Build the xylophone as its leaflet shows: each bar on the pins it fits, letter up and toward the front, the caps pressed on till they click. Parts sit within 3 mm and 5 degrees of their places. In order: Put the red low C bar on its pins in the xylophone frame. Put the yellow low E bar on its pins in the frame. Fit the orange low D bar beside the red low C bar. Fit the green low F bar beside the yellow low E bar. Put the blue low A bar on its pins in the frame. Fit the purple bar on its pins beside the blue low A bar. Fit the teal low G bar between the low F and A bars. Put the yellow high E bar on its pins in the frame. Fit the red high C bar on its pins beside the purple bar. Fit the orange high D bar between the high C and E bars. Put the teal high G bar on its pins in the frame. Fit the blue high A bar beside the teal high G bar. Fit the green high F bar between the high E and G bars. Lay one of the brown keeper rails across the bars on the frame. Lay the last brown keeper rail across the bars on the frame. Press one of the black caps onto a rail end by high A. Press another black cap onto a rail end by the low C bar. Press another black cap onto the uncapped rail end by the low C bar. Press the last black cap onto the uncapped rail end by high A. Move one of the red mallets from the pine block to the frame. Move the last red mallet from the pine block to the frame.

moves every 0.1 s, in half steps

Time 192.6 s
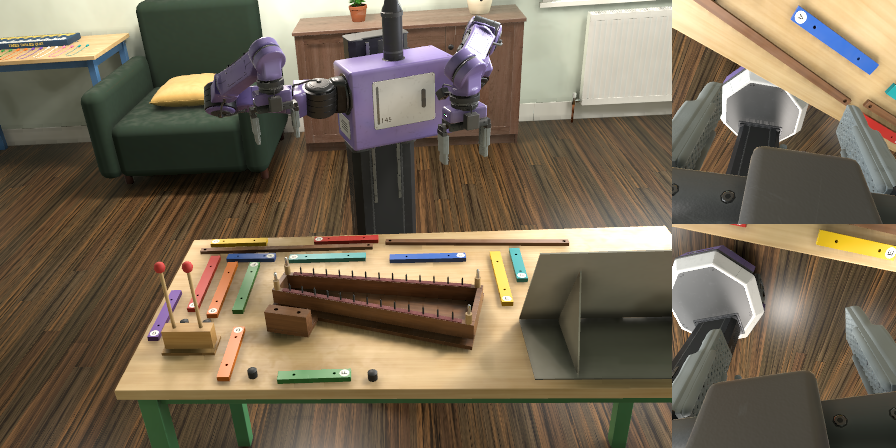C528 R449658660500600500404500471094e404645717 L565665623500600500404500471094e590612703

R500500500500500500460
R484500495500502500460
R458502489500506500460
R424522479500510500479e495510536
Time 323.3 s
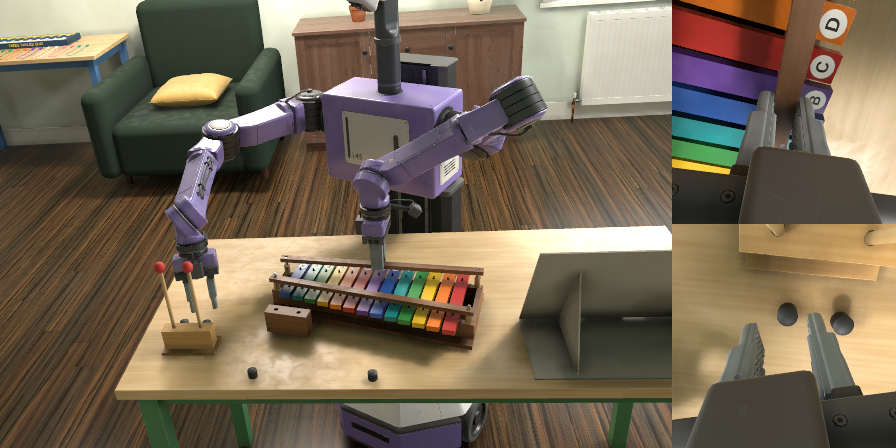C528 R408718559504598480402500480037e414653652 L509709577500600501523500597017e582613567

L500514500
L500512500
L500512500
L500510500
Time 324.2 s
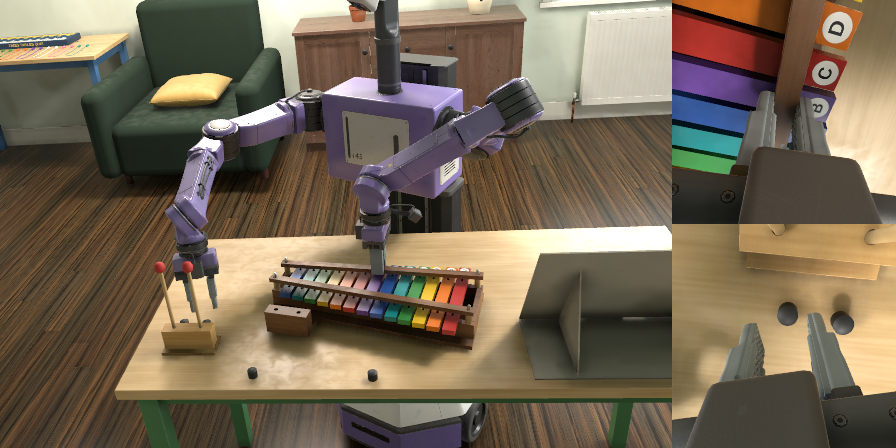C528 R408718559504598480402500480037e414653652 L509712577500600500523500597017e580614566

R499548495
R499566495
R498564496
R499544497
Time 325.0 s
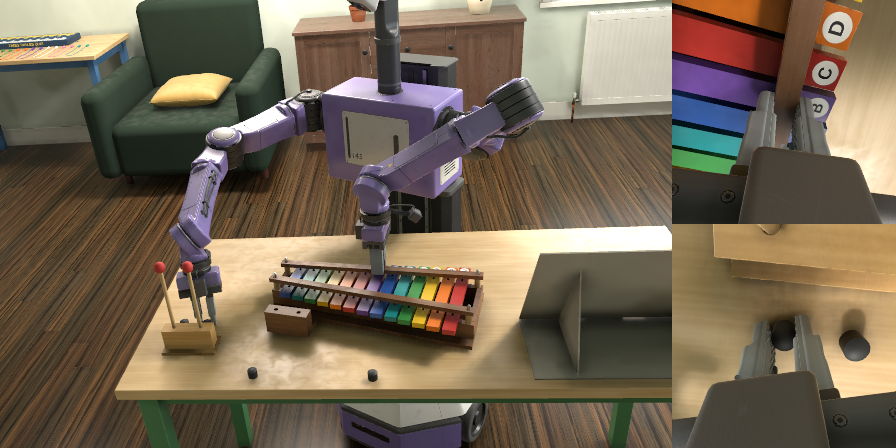C528 R408730558504598480402500480019e416658650 L509712577500600500523500597017e580614566

L500502500500500500513
hold
hold
hold
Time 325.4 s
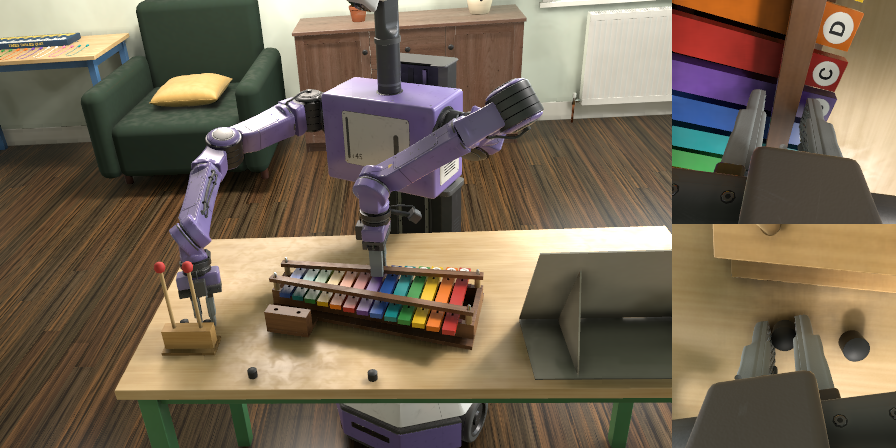C528 R408730558504598480402500480019e416658650 L509712577500600500523500597030e580614566

R502494501 L500498500
R509470505e490490508 L500486500
R523440516 L499470497
R553418536 L498452483
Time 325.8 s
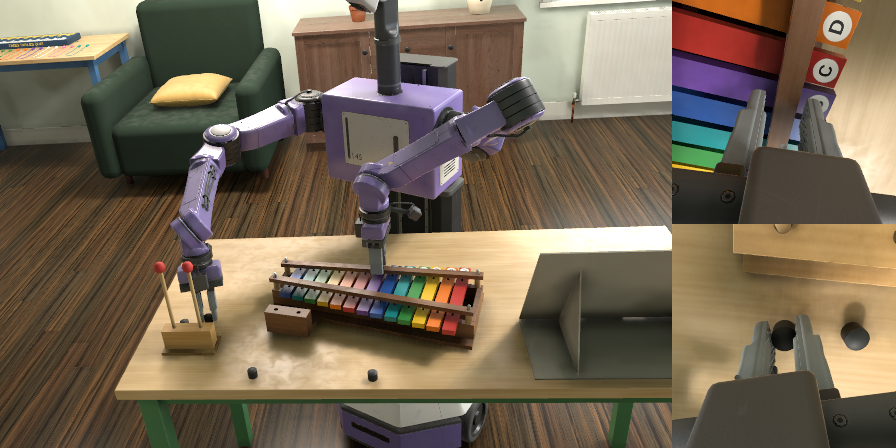C528 R410724559503598480402499480019e414656652 L509710576500600500523500597030e581614567

R582412557 L496442459500500500507e528496507
R607416574e464438562 L493448417e524508498
R616422582e470442559 L489464380e513522489
R620426584e479444552 L485486355e495530481
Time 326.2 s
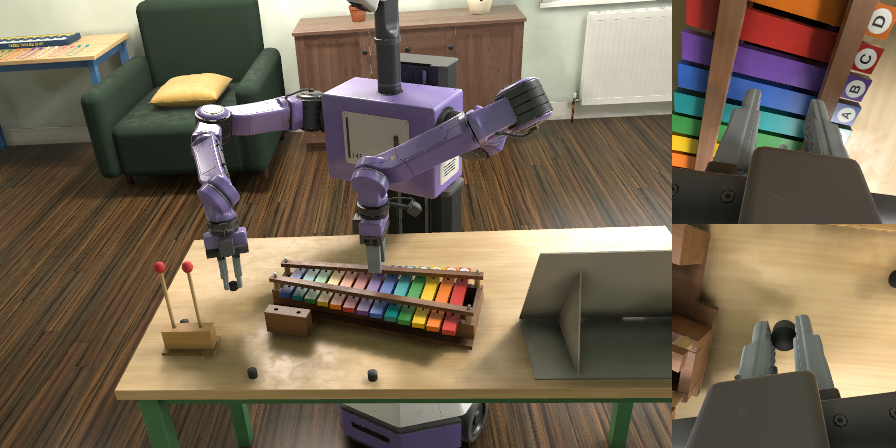C528 R427710571503598479402499481019e408646662 L507702563500600501523500597037e585614567

R622428585e486444543 L483502344e481534477
R623434586e493446535 L485510340e469536475
R621444587e498452527 L485514340e458540473
R603476574 L485520340497500501500e449546472
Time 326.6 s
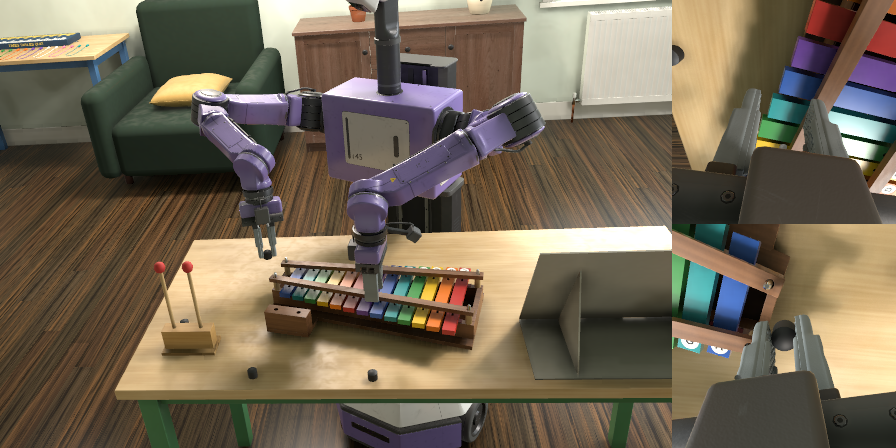C528 R447700584503598479402499481019e406637669 L505703537500600501523499597037e580620563

R574506555 L484530342e440554472
R545520531 L483548351
L485566364
L490576399
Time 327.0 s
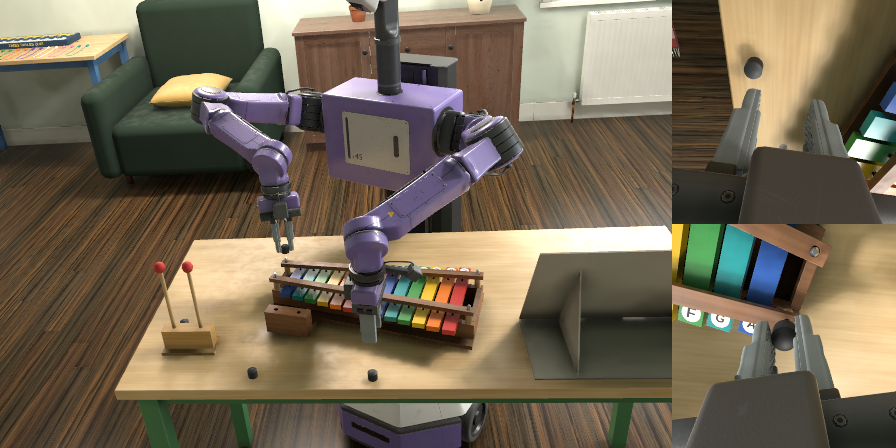C528 R454702590503598480402499480019e406635670 L502711512500600502523498597037e569630558

L494574436
L497554470
hold
hold
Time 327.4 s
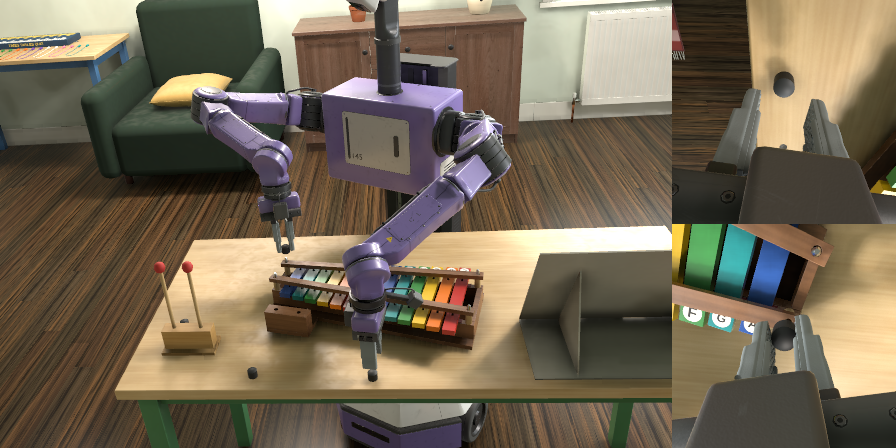C528 R455702590504598480402500480019e406635669 L501719507500600501523499597037e563638557

hold
hold
hold
R499502502
R498506503
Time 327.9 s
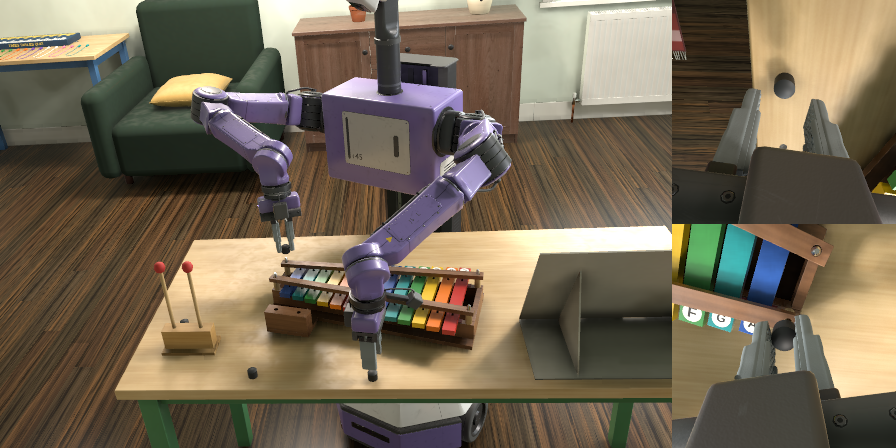C528 R454702590504598480402500480019e406635669 L501719507500600500523500597037e563638557

R498510503
R498512503
R498512503
R497512505503500499500
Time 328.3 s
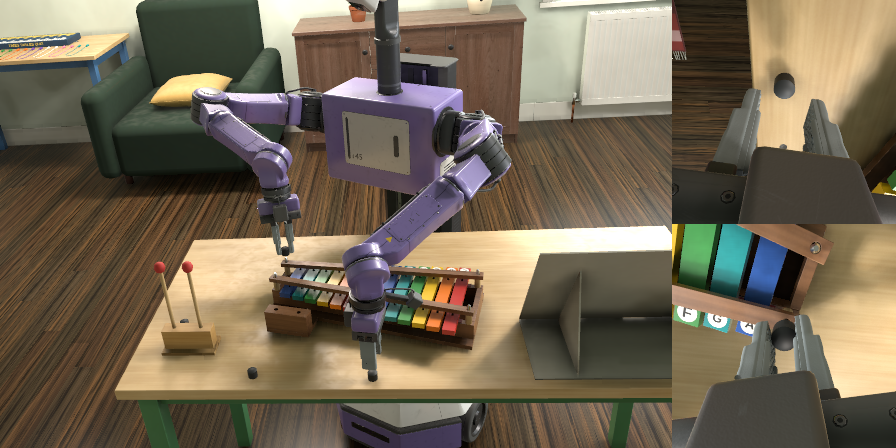C528 R454704590504598480402500480019e406636670 L501719507500600500523500597037e563638557

R498512503
R498514503
R499514502
R500512500
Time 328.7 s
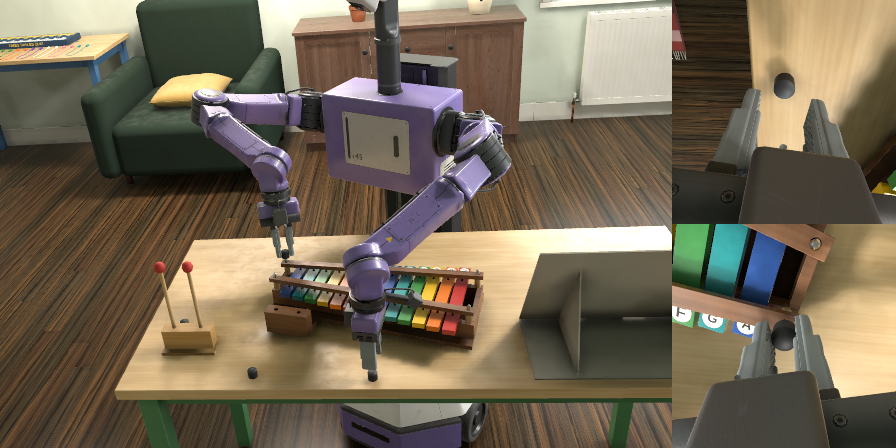C528 R454706591504598481402500480019e406637670 L501719507500600500523500597037e563638557

R500512500
R500512500
R500512500
R500512500
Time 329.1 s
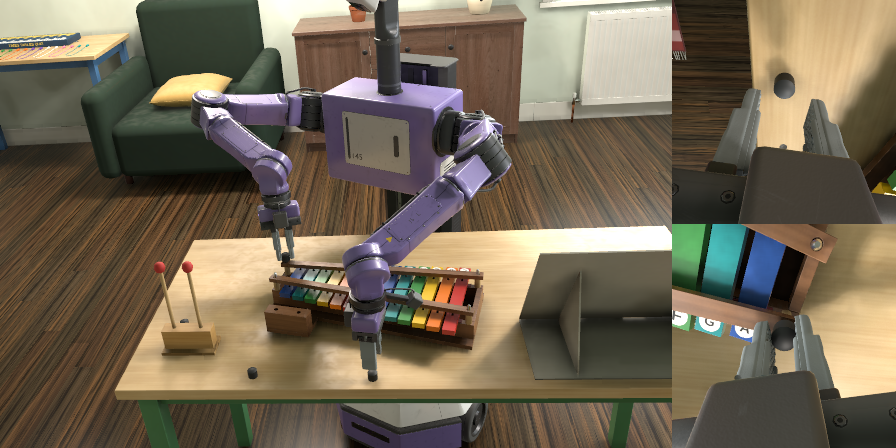C528 R454708591504598481402500480019e406637669 L501719507500600500523500597037e563638557

R500512500
R500512500
R500514500
R500518500
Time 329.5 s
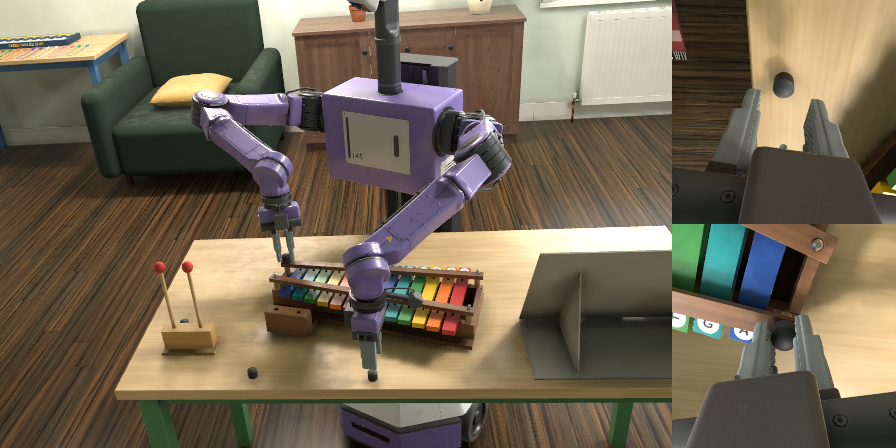C528 R454709591504598481402500480019e406638669 L501719507500600500523500597037e563638557

R500520500
R498500499500500500500 B500500500
hold
hold
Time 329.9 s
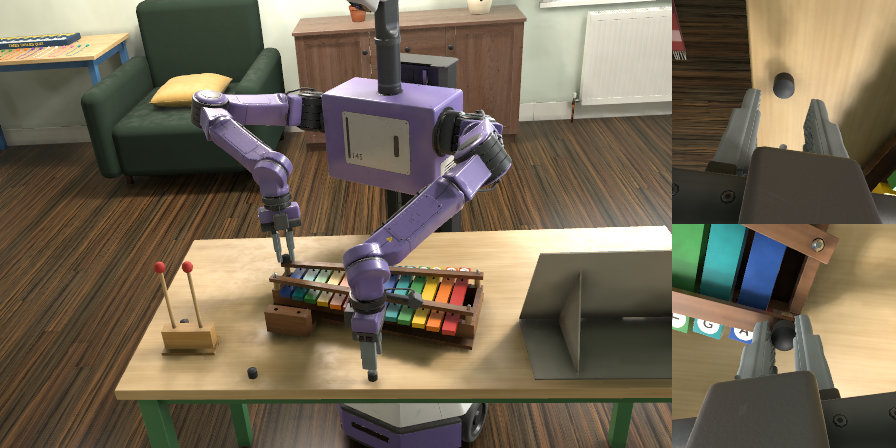C528 R454709590504598481402500480019e406638669 L501719507500600500523500597037e563638557

hold
hold
hold
L498524499
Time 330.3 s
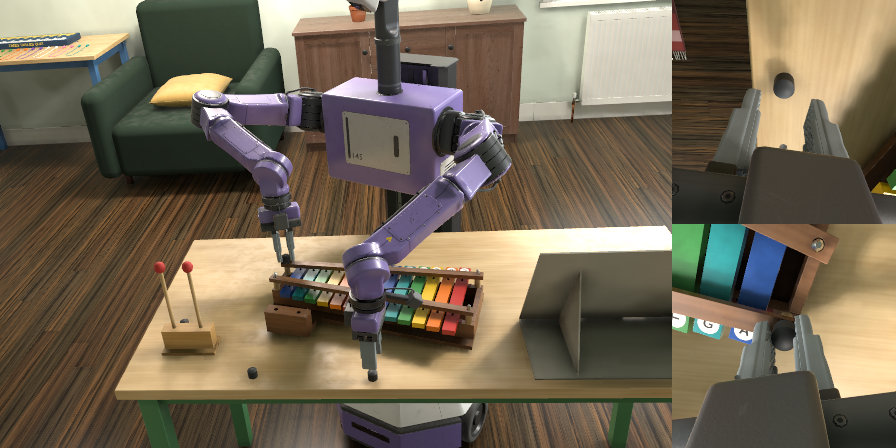C528 R454709590504598480402500480019e406638669 L501719507500600500523500597037e563638557

L497546501
L497564501
L500560500
L500542500
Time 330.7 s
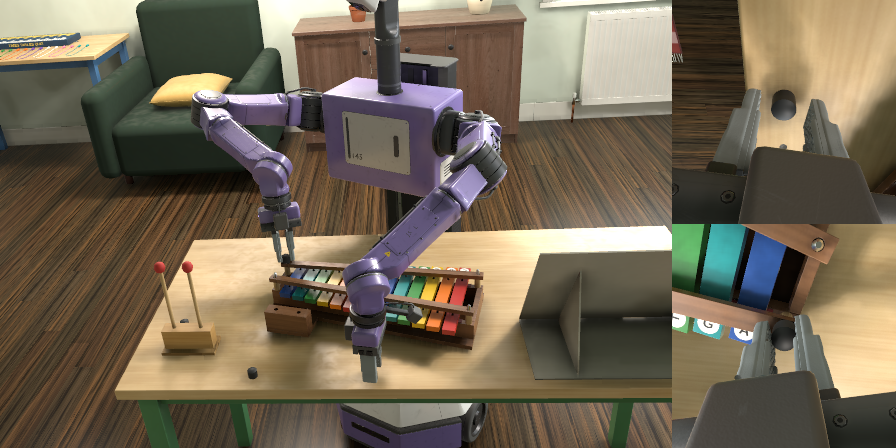C528 R454709590504598481402500480019e406638669 L501729507500600500523500597037e561642557

L500522500500500500463
hold
hold
hold
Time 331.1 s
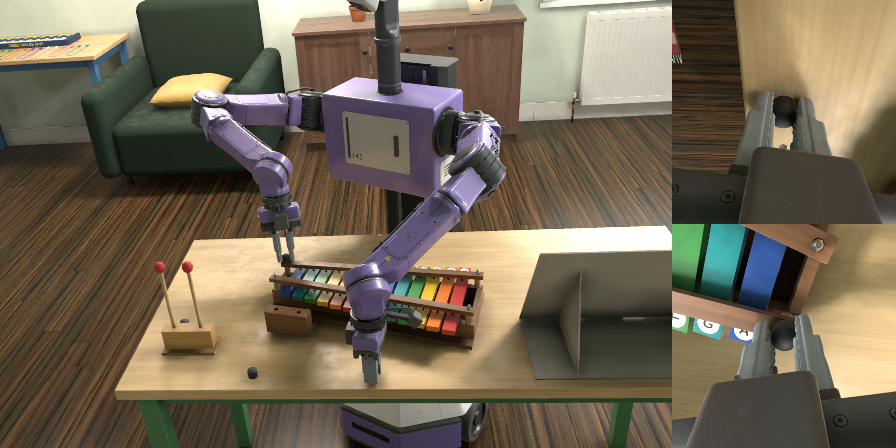C528 R454709590504598480402500480019e406638669 L501730507500600500523500597018e561643556

R500500500500500500513
hold
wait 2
R500498500
R500480500
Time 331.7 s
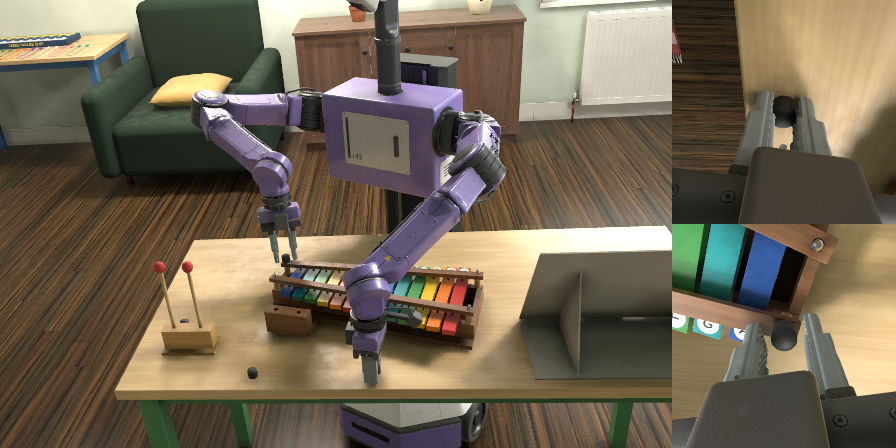C528 R454709590504598480402500480032e406637669 L501730507500600500523500597018e561643556

R493464500500500500505
R467462501500502500500
R431474503500506500500e484504539
R388500506502510501500e476522553
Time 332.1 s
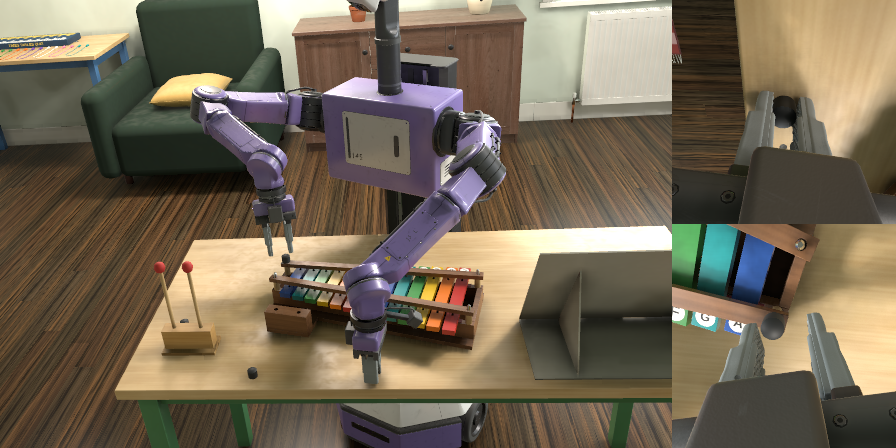C528 R449703591504598480402500481037e405636673 L501730507500600500523500597018e561643556

R356520504500514500500
R341536486500516500500
R341542463500518500500
R352544432502520501500e505534464
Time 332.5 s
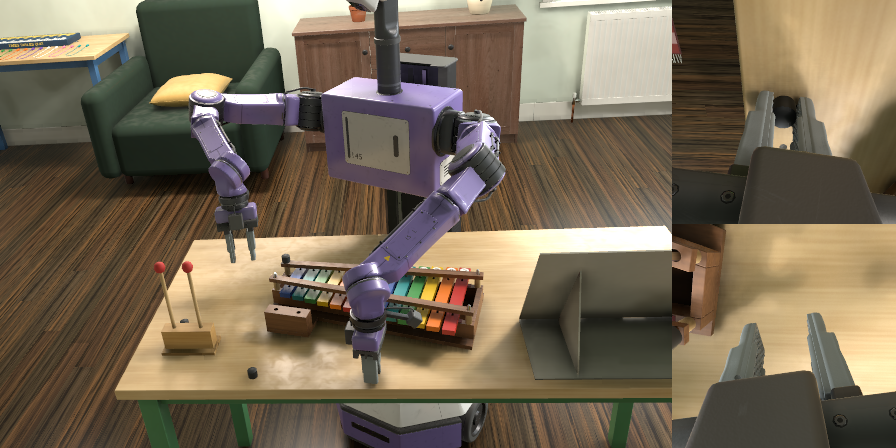C528 R425708589503598480401501490037e401641680 L501730507500600500523500597018e561643556

R364544408502520501500e517536431
R378544387499518502500e532540403
R391542378499518502500e549544385
R413536384496516502500
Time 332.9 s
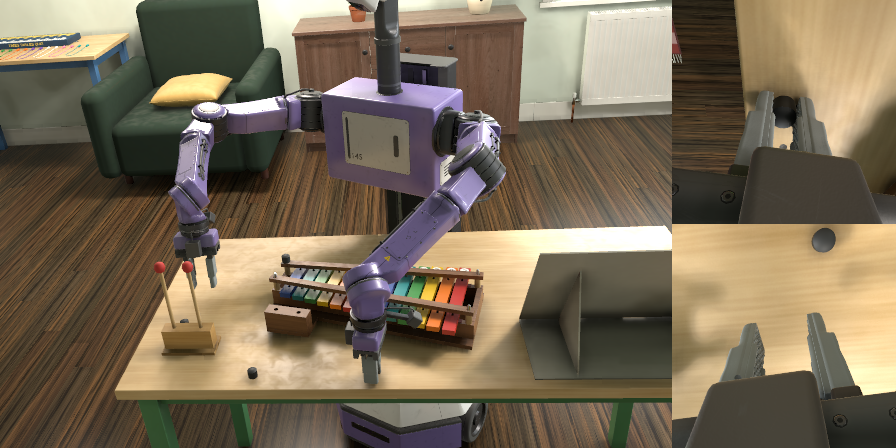C528 R403715573501598481400501500037e406647666 L501730507500600500523500597018e561643556

R436526404497512501500
R462516438
R484506468498504503500
hold
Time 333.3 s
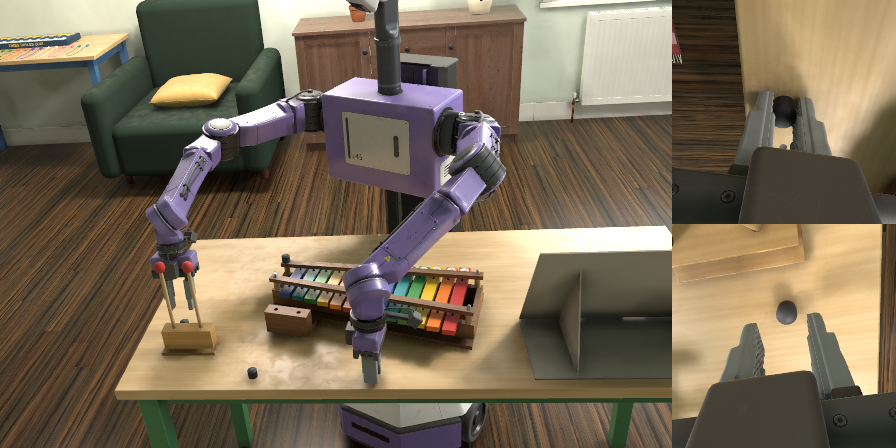C528 R395719561500598481400501506037e414652652 L501730507500600500523500597018e561643556

hold
hold
hold
R498522499498500499500
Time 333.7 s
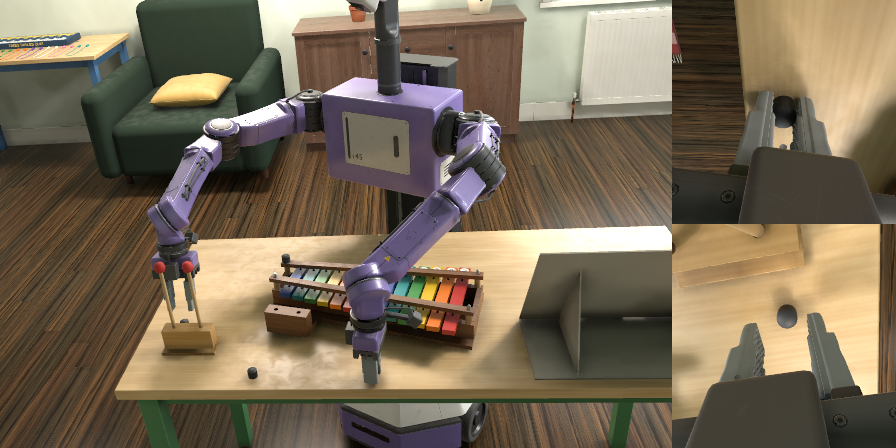C528 R395719560499598481400500506037e414652652 L501730507500600500523500597018e561643556

R498546496
R498564496
R499562497
R500542500
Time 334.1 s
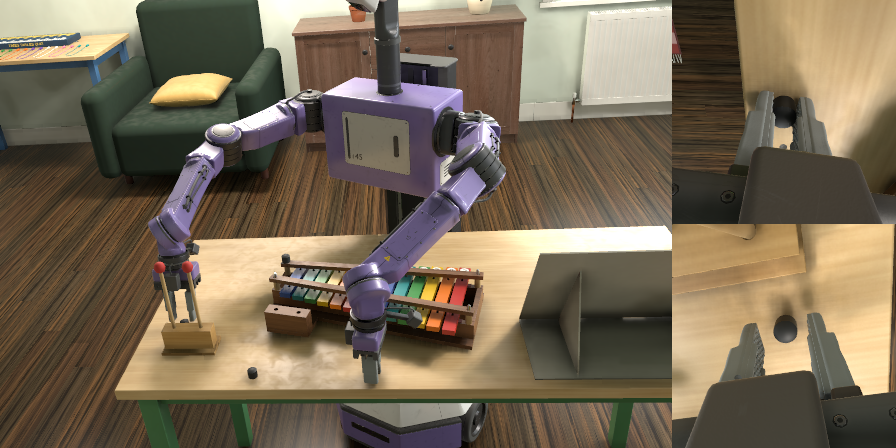C528 R394727560499598480400500506037e416656650 L501730507500600500523500597018e561643556

R500522500499500502463
hold
hold
hold
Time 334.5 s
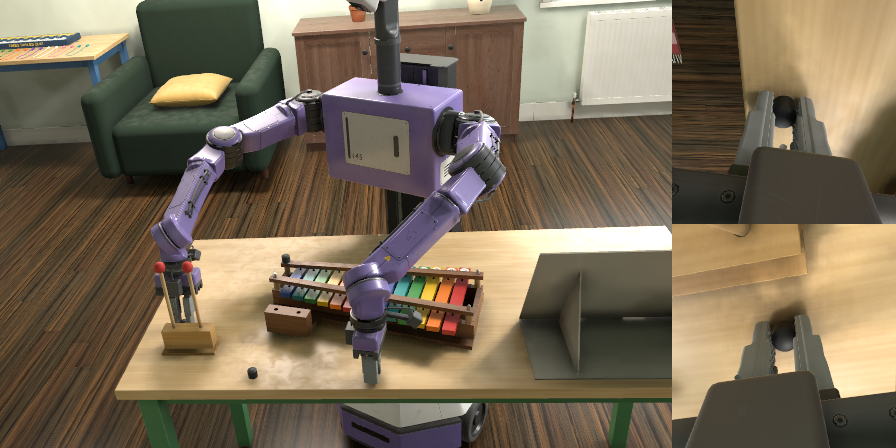C528 R394730560499598480400500506019e416657650 L501730507500600500523500597018e561643556

R502496501 L499496502
R511472504501500498500e490488508 L492474509
R527442509505500499500e487470514 L482448519
R565420520511500497500e486450520 L456430548
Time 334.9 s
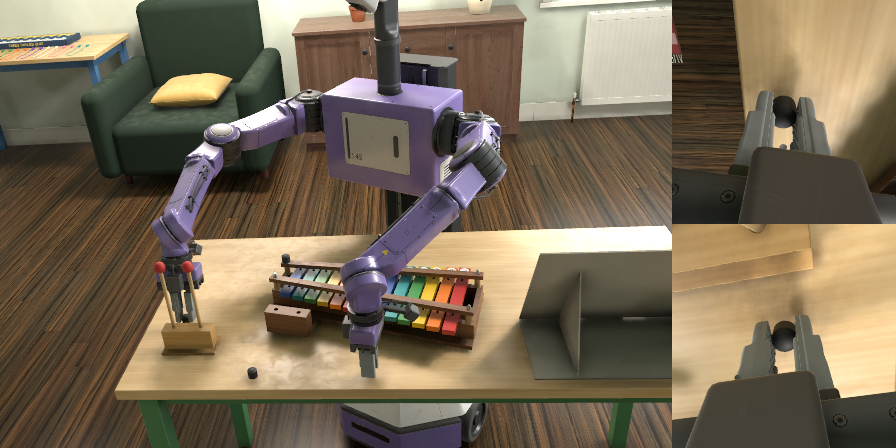C528 R397724560499598481400500506019e415655651 L499726508500600500523500597018e561641557

R600412531517500498500e489440515 L430426575
R627418540524500498500 L411434596
R634426544526500499500 L403440603e455454522
R620438540524500498500 L401446606500500500500e448460525
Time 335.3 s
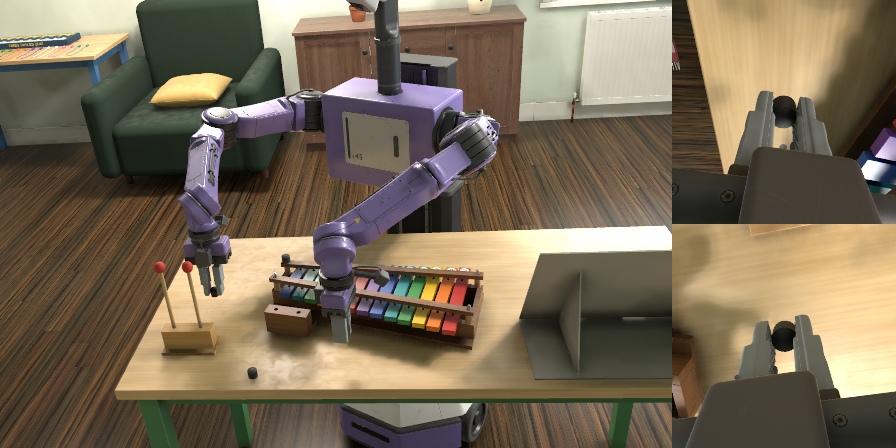C528 R417711566499600492400500506019e413645653 L485714524500600500523500597018e556632560

R597452532520500498500 L404448604e444464528
R561470519 L417456590e449470528
R531486511 L434466573e455480522
L459480543500500500500
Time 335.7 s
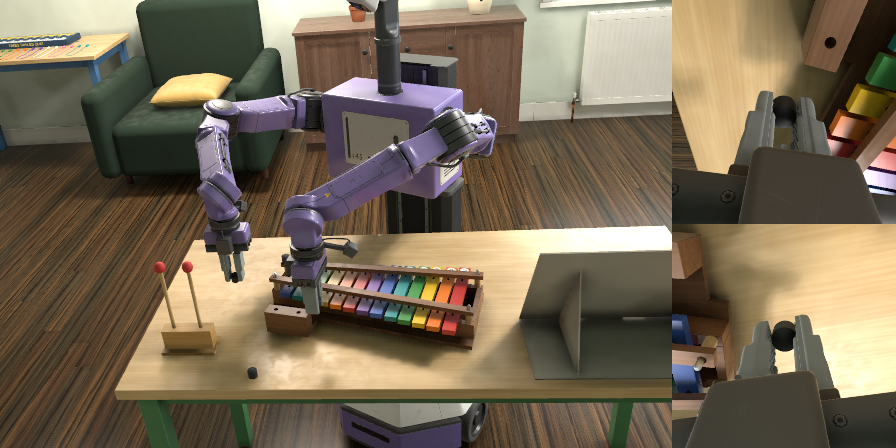C528 R426706570500600499400500507019e415640652 L472707538500600500523500597018e548627564

L481490521
hold
hold
hold
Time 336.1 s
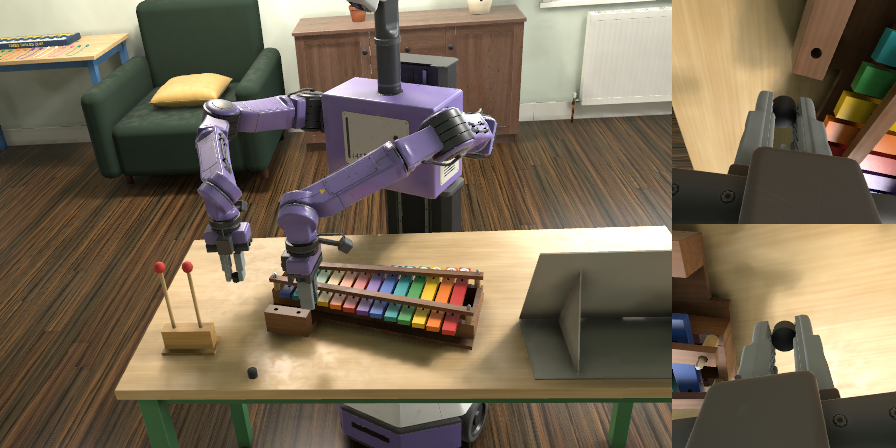C528 R427706570500600499400501507019e415639652 L470707540500600499523500597018e546626565

hold
B500500503
B501500514
B503500529
R504500498 L504500498 B504500545
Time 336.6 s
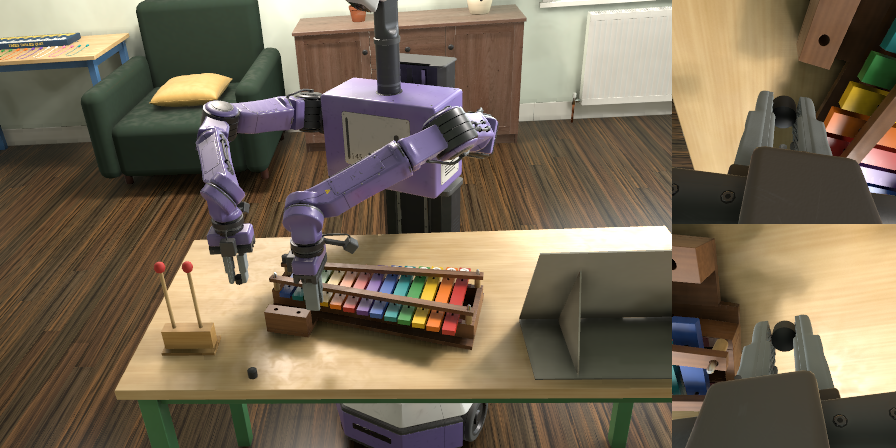C528 R430706566501600499400501503019e416639648 L475706538500600499520501598018e550626565

R505500496 B505500558
R505500496 B506500568
L503500499 B507500573
L503500499 B508500576
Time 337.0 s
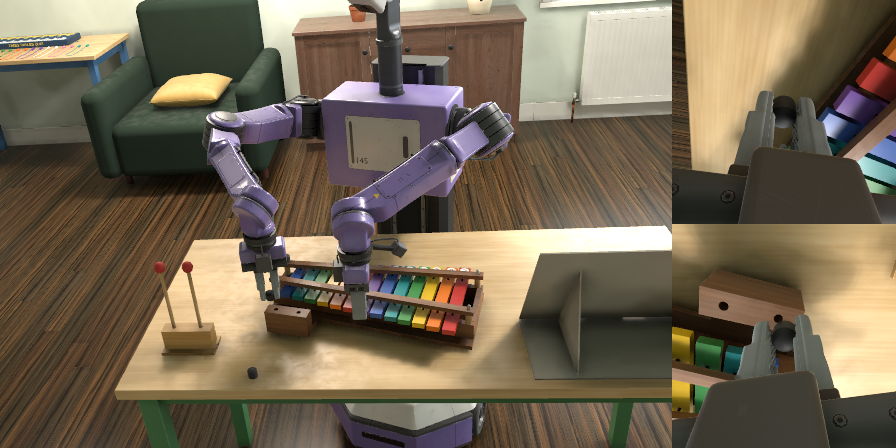C528 R452706546501600500401501485019e422639625 L501707527500600500501500600018e569626569

B508500576
B507500572
B506500564
B505500553
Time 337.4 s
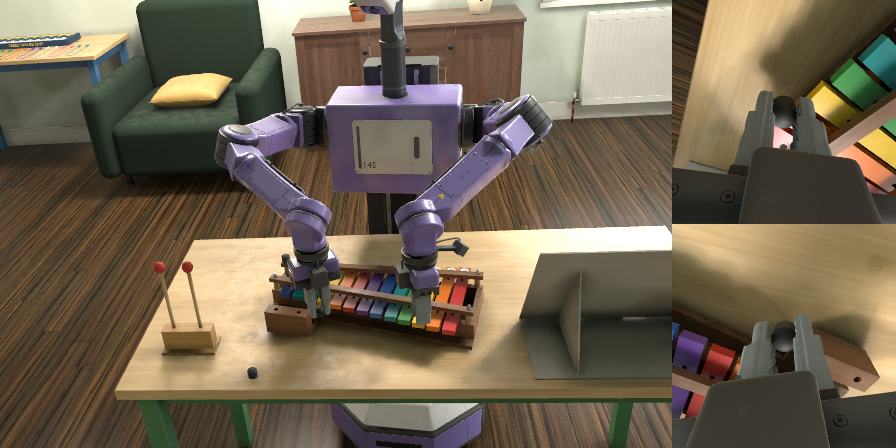C528 R479706530501600500406500465019e434639601 L531707521500600500481500598018e589626576

B504500540
L496498500 B503500524
R497500501
R495500501 L493500500
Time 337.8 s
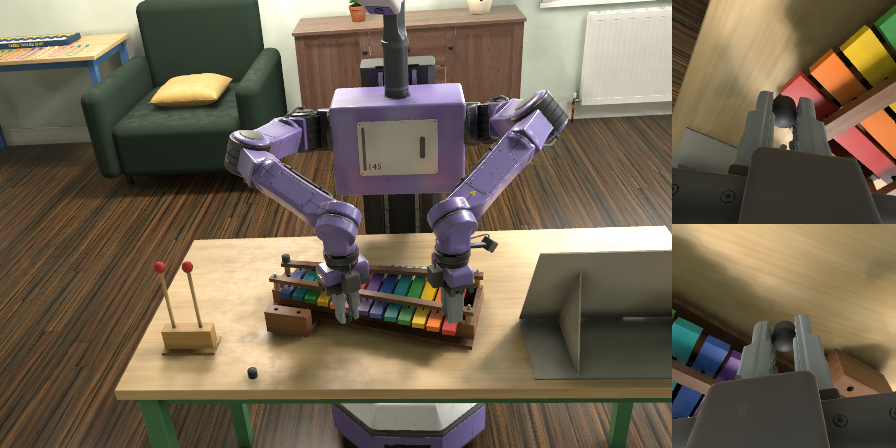C528 R490706525500600500410500457019e440639592 L543707521500600500473500596018e597626580

hold
hold
L502500501
hold
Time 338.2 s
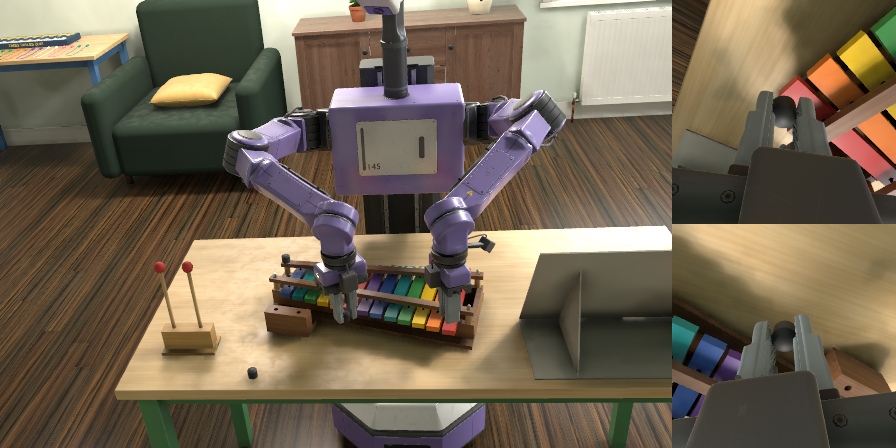C528 R489706526501600500409501457019e439639593 L542707521500600500473501596018e596626580

hold
hold
R517476510498500499500 L526476506
R542456523 L558452511
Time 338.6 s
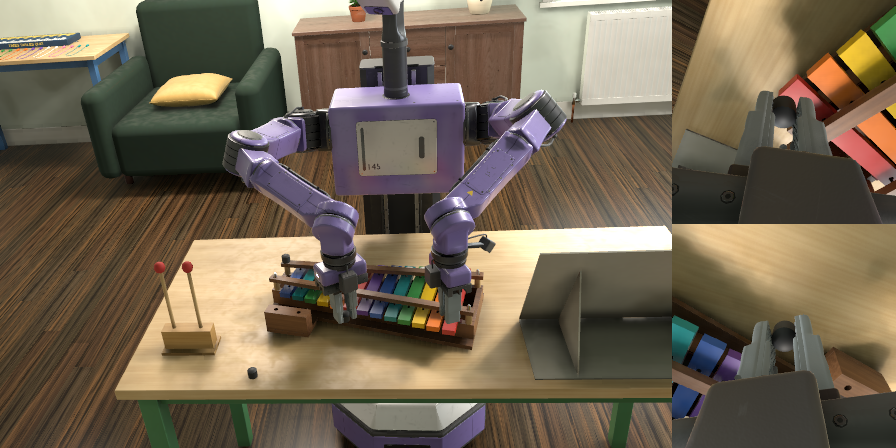C528 R489706526501600500409501458019e439639593 L542706521500600500474500596018e597626580

R581444540495500497500 L594422518
R613448557492500498500e528462500 L616404524
R633458566490500497500e539464497 L628394526
R640466570491500495500e550466494 L630392527
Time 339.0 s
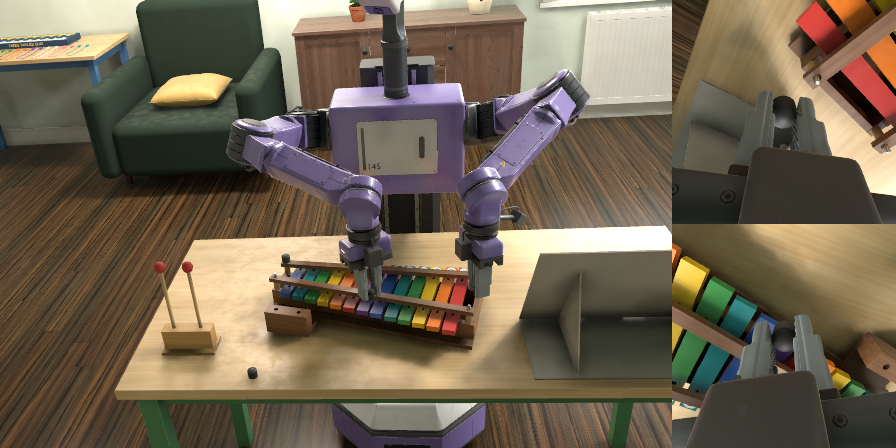C528 R505697534502600495409500458019e443632593 L559692524500600499473501596018e611617588

R640472573491500495500e560466493 L631392526e592472568
R642474574491500495500e568468496 L628394526e582480566
R642474574491500495500e578468497 L614406523503500499500e566486557
R642474574491500495500e586470499 L591424519e547490546
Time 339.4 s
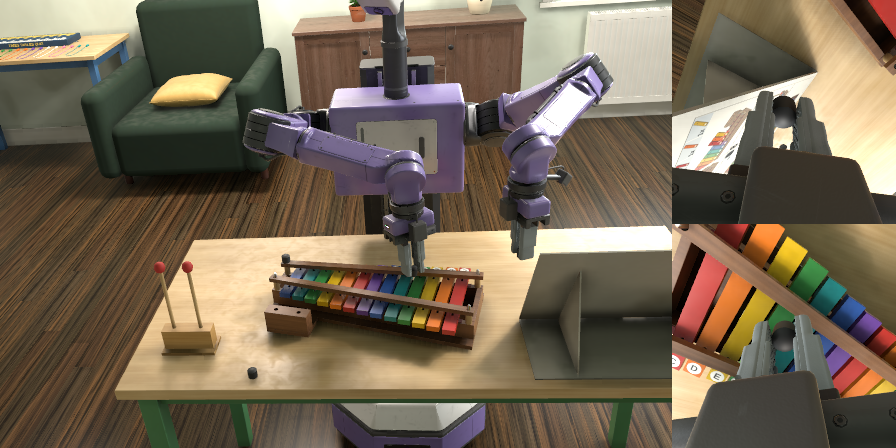C528 R529693545504599490409500458019e454627592 L580675528500600499473501596018e626613599

R643478572491500495500e593472504 L556454512
R641490571491500495500e599482505 L526478506
R638512569491500495500e601494506
R627538565491498495500e598508507 L503498499
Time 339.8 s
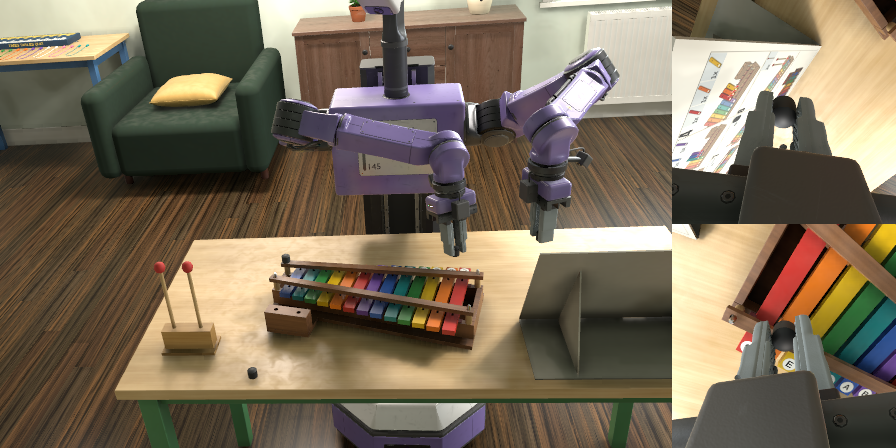C528 R552691557506599485409499458019e471623593 L587669529500600500473500596018e629612602

R594560548e575520502
R559568530496498495500e550528497
R525552512498500496500e524522495
Re506512497
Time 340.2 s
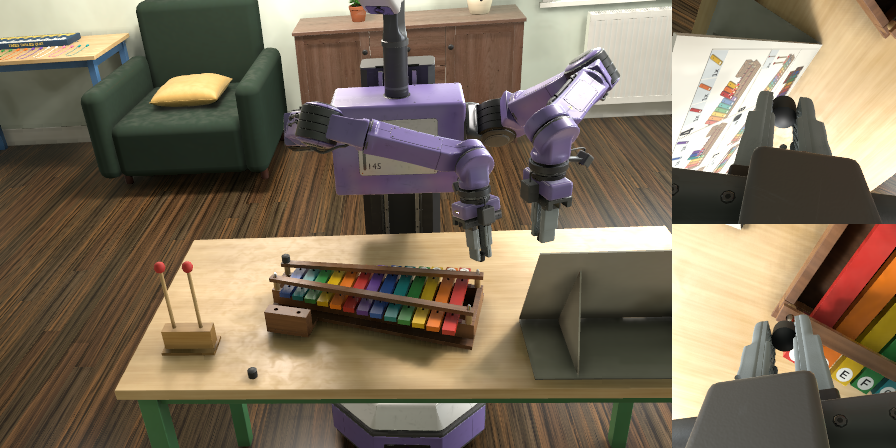C528 R566700564508598482410500457019e481627593 L588669529500600500473500596018e629612602

hold
hold
hold
hold
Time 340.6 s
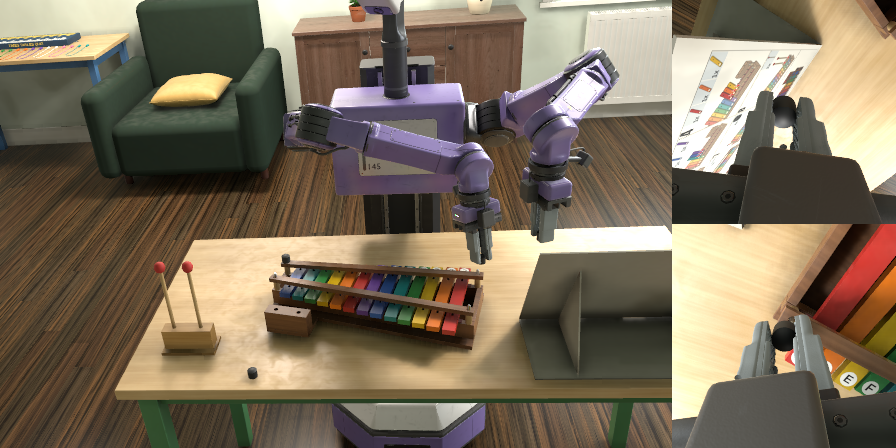C528 R566701564509598482410500457019e481627593 L588669529500600500473500596018e629612602

R498502499
R496506500
R496510500
R493512500
